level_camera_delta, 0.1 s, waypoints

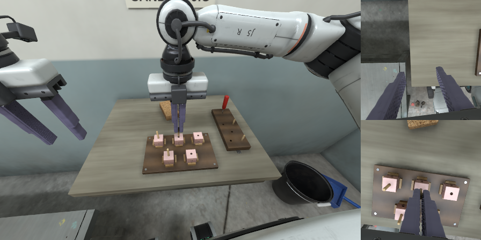R -6 280 257, 0 100 0, 100 0 8, 5. L -280 231 184, 0 100 0, 98 0 21, 57. Base. Head -12 44. Camera 369, 0 69 72, 100 0 0

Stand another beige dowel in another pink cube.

R500505500501500500495 L501500500500500500500 B500500500 E502500
